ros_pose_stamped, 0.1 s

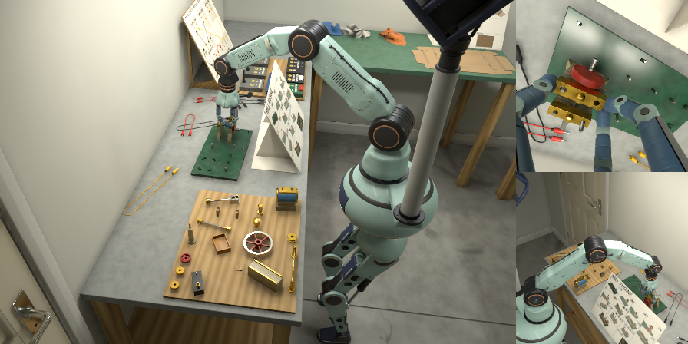R 558 -236 965, 0 1 -100, 8 100 1, 38, tips 0 -65 146, 6 6 146, -6 6 146. Base. Camera 298 1094 1853, 8 -76 -65, -99 -12 3
pose: {position: {x: 0.5582, y: -0.2364, z: 0.9649}, orientation: {x: -0.042, y: -0.999, z: -0.007, w: 0.003}}
gripper: {position: 0.0384}
thumb: {thumb_x: 0.0000, thumb_y: -0.0646, thumb_z: 0.1460}
index: {index_x: 0.0063, index_y: 0.0057, index_z: 0.1458}
middle: {middle_x: -0.0063, middle_y: 0.0057, middle_z: 0.1458}
base: {forward: 0.0000, left: 0.0000, turn_left: 0.000}

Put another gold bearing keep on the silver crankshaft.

pose: {position: {x: 0.5583, y: -0.2364, z: 0.9602}, orientation: {x: -0.042, y: -0.999, z: -0.006, w: 0.002}}
gripper: {position: 0.0235}
thumb: {thumb_x: 0.0000, thumb_y: -0.0473, thumb_z: 0.1470}
index: {index_x: -0.0038, index_y: -0.0059, index_z: 0.1379}
middle: {middle_x: 0.0038, middle_y: -0.0059, middle_z: 0.1379}
base: {forward: -0.0001, left: 0.0001, turn_left: 0.000}
